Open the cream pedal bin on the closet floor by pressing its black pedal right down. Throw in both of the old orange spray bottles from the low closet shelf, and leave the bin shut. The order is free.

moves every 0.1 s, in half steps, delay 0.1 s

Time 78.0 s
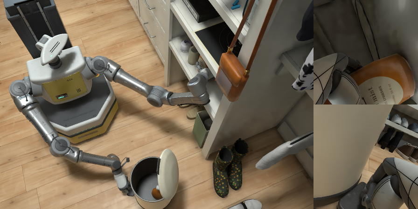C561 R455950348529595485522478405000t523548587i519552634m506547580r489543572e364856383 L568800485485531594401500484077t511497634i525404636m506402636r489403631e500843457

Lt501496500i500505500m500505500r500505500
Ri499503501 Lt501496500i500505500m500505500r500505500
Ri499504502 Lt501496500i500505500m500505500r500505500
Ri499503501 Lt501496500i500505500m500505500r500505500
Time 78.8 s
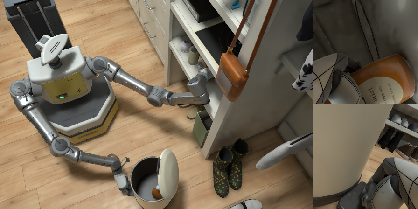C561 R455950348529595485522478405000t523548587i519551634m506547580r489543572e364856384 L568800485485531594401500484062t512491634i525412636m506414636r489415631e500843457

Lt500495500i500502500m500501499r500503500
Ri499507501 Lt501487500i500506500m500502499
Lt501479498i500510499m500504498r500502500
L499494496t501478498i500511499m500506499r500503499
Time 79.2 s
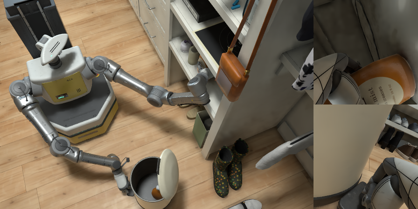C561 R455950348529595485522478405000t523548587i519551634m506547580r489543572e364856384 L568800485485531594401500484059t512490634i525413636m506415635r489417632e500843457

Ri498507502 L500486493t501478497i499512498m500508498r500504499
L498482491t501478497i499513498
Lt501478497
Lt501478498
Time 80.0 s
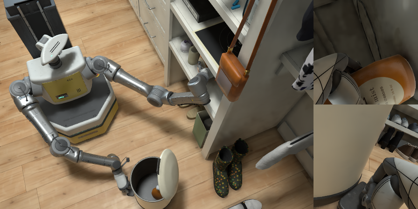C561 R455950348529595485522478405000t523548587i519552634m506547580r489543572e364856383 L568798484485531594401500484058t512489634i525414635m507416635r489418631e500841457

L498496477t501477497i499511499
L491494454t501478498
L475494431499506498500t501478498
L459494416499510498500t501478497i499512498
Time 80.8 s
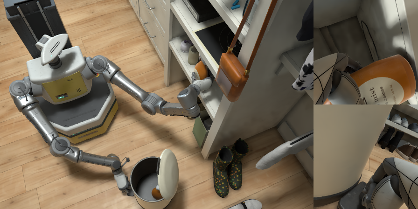C561 R455950348529595485522478405000t523548587i519552634m506547580r489543572e364856383 L556797460497531595400500497058t512489634i525414635m507416635r489418631e488844439

L423498411500522500500t501478497e425522431
L423500411500524500500t501477497
L421504412500526500500t501477497
L418510411502530499500t501478497
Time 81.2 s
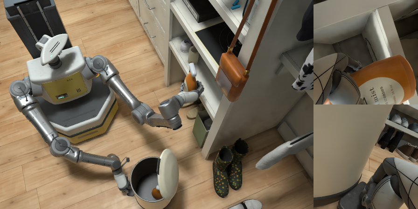C561 R455950348529595485522478405000t523548587i519552634m506547580r489543572e364856384 L541798441513531594401501514057t512489634i525414635m507416635r489418631e473849427

L419516413502532499500t501478497
L422522416500534500500t501478497
L423528418499536498500t501478497
L423532421499538498500t501478497i498512499e436546488
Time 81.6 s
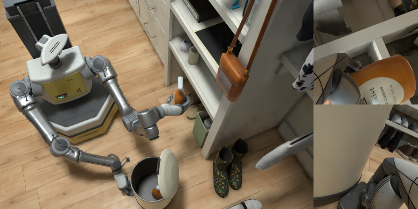C561 R455950348529595485522478405000t523548587i519552634m506547580r489543572e364856384 L525802423536531588407501537058t512489634i525414635m507416635r489418631e457857420

L424536422499538498500t501477497
L429536426500536500500t501478498
L432536426500538500500t501478497
L435536427499538498500t501478497
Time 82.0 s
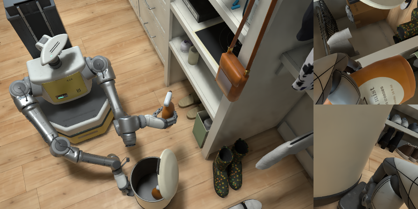C561 R455950348529595485522478405000t523548587i519552634m506547580r489543572e364856383 L511810407558530575421502561058t512489634i525414636m507416635r489418631e444867419

L436536425499538498500t501478497
L438536424500538497500t501478497e458538514
L441538422500538497500t501478497e476538521
L445542424499538498500t501478497e485536524
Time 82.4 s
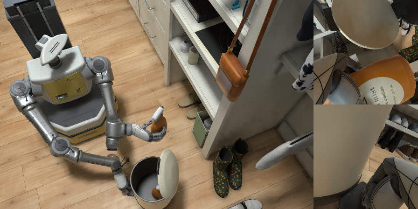C561 R455950348529595485522478405000t523548587i519552634m506547580r489543572e364856384 L499818391578529556440504580058t512489634i525414636m507416635r489418631e434875422

L451546422500538500500t501478497e496536525
L454550419500538500500t501478497e521534532
L461558422499538498500t501478497e547532539
L470566427499538498500t501478497e563532547
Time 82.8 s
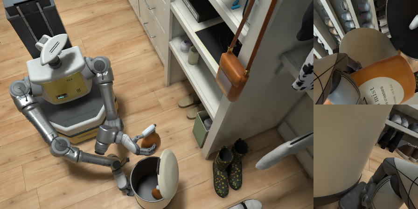C561 R455950349529595485522478405000t523548587i519552634m506547580r489543572e364856384 L489828373590528534464504593058t512489634i525414636m507416635r489418631e437882428

L484574439500534500500t501478497e574530555
L495576451500530500500t501478497e576524558
L505576466500526500500t501478497e556528558
L510570477500522500500t501478497e531532554
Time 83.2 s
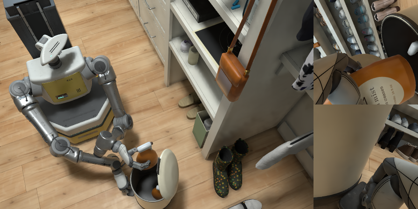C561 R455950349529595485522478405000t523548587i519552634m506547580r489543572e364856384 L486843360596526512486505599058t512489634i525414636m507416635r489418631e450887439

L514566485498516501500t501478497e516532548
L516558491498510501500t501478497
L514546495500506500500t501478497
L510530497t501478497
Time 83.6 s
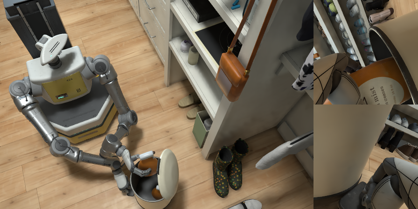C561 R455950349529595485522478405000t523548587i519552634m506547580r489543572e364856384 L488857356596527502496505600058t512489634i525414636m507416635r489418631e452893447

L506514501t501478497
Lt501478497
Lt501478497
Lt501478497
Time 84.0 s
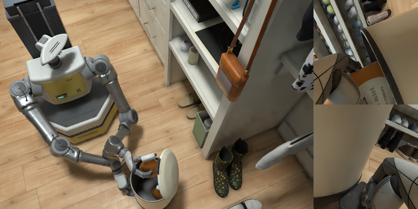C561 R455950349529595485522478405000t523548587i519552634m506547580r489543572e364856384 L490860356596527502497505600058t512489634i525414636m507416635r489418631e453894449

L500498500t501483499i499509499m499505500r500502500
Ri499506501 Lt500494500i500503500m500502500r500501500
L500496500t500501500i500499500m500500499r500499500
Ri499507502 Lm500499500
Ri498508502 Lt500501500i500499500r500498500
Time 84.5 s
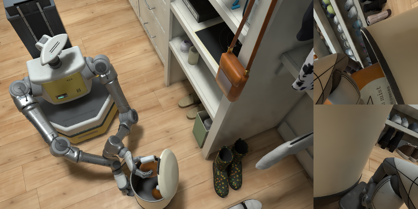C561 R455950348529595485522478405000t523548587i519551634m506547580r489543572e364856384 L490859356596527502497505600058t512490634i525414636m507416635r489418631e453894448

Lt500503500i500495500m500493500r500493500
Lt499505500i500492500m500490500r500488500
Lt499507500i500490500m500488500r500486500
Ri498509502 Lt499509500i500490500m500489500r500487500
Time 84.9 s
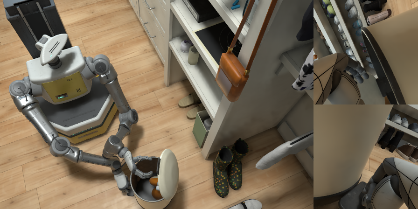C561 R455950349529595485522478405000t523548587i519552634m506547580r489543572e364856384 L490860356596527502497505600073t511495634i525406636m506406636r489406631e453894448

Lt499507500i500492500m500492500r500491500
Ri498510502 Lt499503500
hold
Ri498511502
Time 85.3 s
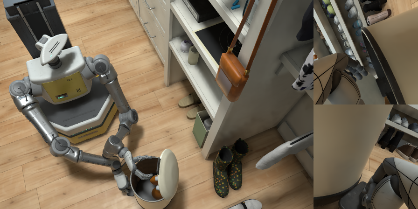C561 R455950349529595485522478405000t523548587i519552634m506547580r489543572e364856384 L490860356596527502497505600087t510501634i525398636m507398636r489397631e453894448

hold
Ri498511502
Ri498512503 L499498498
hold
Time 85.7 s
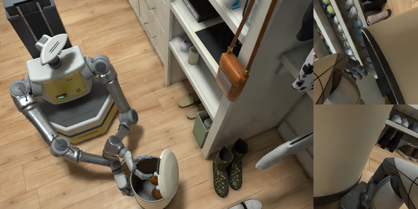C561 R455950349529595485522478405000t523548587i518552635m506547580r489543572e364856384 L490860356596527502497505600087t510501634i525398636m507398636r489397631e453894448

L498496501
Ri498511502 L498494504
L494480512502500503500
L491462524504502505500
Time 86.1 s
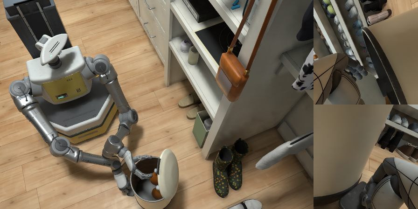C561 R455950349529595485522478405000t523548587i518552635m506547580r489543572e364856384 L489858357596527502497504600087t510501634i525398636m507398636r489397631e452893448

Ri498512502 L491442547502504506500
Ri498513503 L497432570501506504500
L507430585500506500500
L515436594500506497500
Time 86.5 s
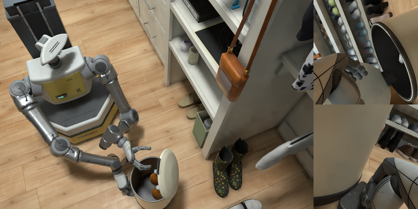C561 R454950349529595485522478405000t523548587i518552635m506547580r489543572e364856384 L488845370595530498502503600087t510501634i525398636m507398636r489397631e455893449

L529442596502504499500
L542444596500504500500
L554448592501502502500
Ri498513503 L559452585502502503500
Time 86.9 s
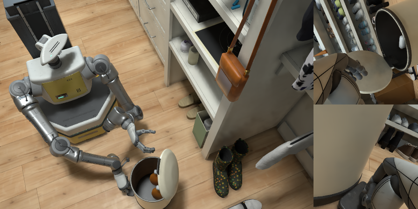C561 R454950349529595485522478405000t523548587i518553635m506547580r489543572e364856384 L496834389595530494506503600087t510501634i525398636m507398636r489397631e463891454

L565456573504500505500
L563462557505498506500
L549474538
L530484523502498503500
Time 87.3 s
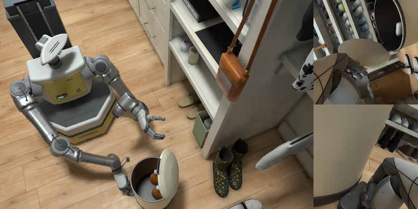C561 R454950349529595485522478405000t523548587i518553635m506547580r489543572e364856384 L509827401594533494506501600087t510501634i525398636m507398636r489397631e472886457

L514492509
Ri498513502
hold
hold
Ri498514503
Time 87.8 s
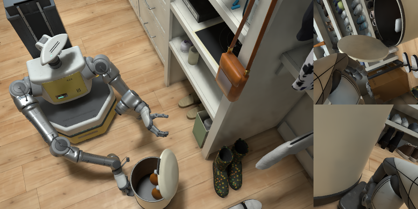C561 R454950349529595485522478405000t523548587i518553635m506547580r489543572e364856384 L511826402594534495505500600087t510501634i525398636m507398636r489397631e473885457

hold
hold
L499500498
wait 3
R496504498
R496496498
R499488498i498511502
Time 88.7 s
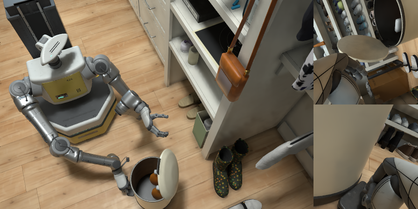C561 R454950349529595485522479405000t523548587i517559637m506547580r489543572e364856383 L511827402594534495505500600087t510501634i525398636m507398636r489397631e473885457

R500480500i498509501
R500478500i499504500
R500482500i499503500
R500486500i499502500
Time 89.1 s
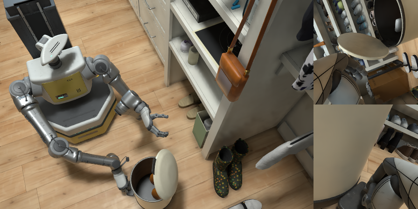C561 R454946349529595485522479405000t523548587i517561637m506547580r489543572e363853381 L511827402594534495505500600087t510501634i525398636m507398636r489397631e473885457

R500488500i499502500
R500490500i500501500
R500492500i499504500
R498492501i499503500
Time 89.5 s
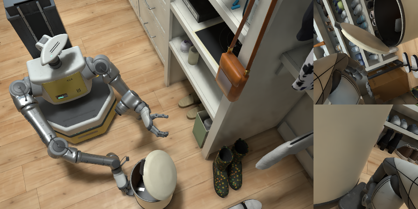C561 R454945349529595486522479405000t523548587i518557636m506547580r489543572e363852380 L511827402594534495505500600087t510501634i525398636m507398636r489397631e473885457

R498492501i499502500
Ri500498499
R500494500i500497499
R500494500
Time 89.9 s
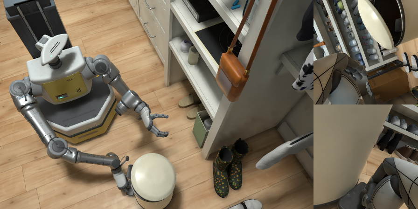C561 R454944349529595486522479405000t523548587i519552635m506547580r489543572e362851380 L511827402594534495505500600087t510501634i525398636m507398636r489397631e473885457

R500494500i500501500 L498498501
R498498501
R500496500
R500496500
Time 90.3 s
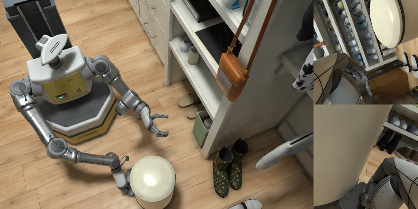C561 R454943349529595486522479405000t523548587i519550634m506547580r489543572e362851379 L511827402594534495505500600087t510501634i525398636m507398636r489397631e473885457

R500494500
Ri500502501
R500494500
R500494500
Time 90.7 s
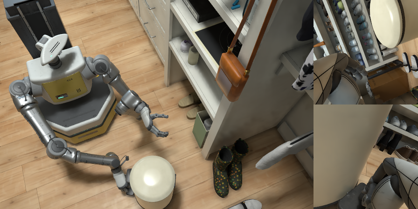C561 R454942349529595486522479405000t523548587i519551634m506547580r489543572e362850379 L511827402594534495505500600087t510501634i525398636m507398636r489397631e473885457

R500490500
R498480501
R497464502
R489450506
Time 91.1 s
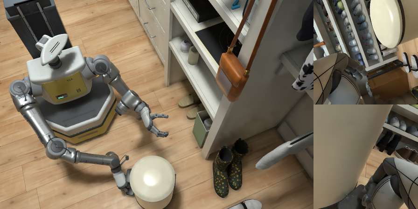C561 R454938349529595485522479405000t523548587i519552635m506547580r489543572e361847377 L511827402594534495505500600087t510501634i525398636m507398636r489397631e473885457

R480440510
R464434519
R455430527500500500500
R453438528
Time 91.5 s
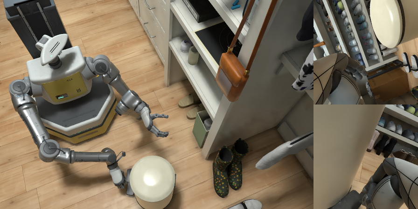C561 R448926352529595485521478405000t523548587i519552635m506547580r489543572e355837370 L511827402594534495505500600087t510501634i525398636m507398636r489397631e473885457

R460450523
R472466516
R484478509
R494488505
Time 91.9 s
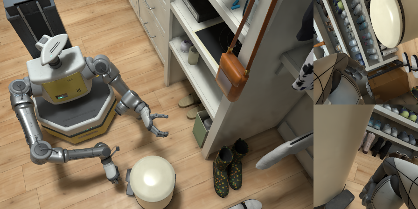C561 R442918356529595485521478405000t523548587i519552635m506547580r489543572e350831366 L511827402594534495505500600087t510501634i525398636m507398636r489397631e473885457

hold
hold
hold
hold
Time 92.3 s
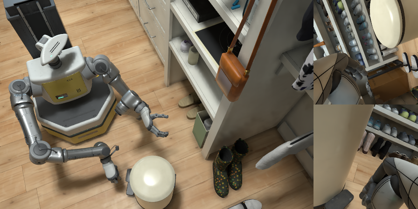C561 R441918356529595485521479405000t523548587i519552635m506547580r489543572e350830366 L511827402594534495505500600087t510501634i525398636m507398636r489397631e473885457

hold
hold
hold
hold
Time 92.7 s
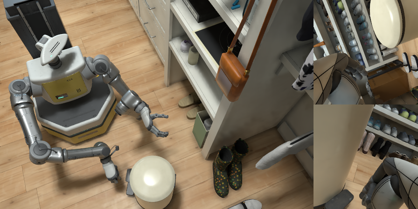C561 R441918356529595485521479405000t523548587i519552635m506547580r489543572e350830366 L511827402594534495505500600087t510501634i525398636m507398636r489397631e473885457

hold
hold
hold
hold
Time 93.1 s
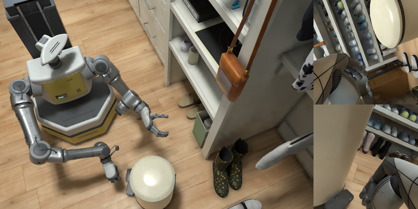C561 R441918356529595485521479405000t523548587i519552635m506547580r489543572e350830366 L511827402594534495505500600087t510501634i525398636m507398636r489397631e473885457

done
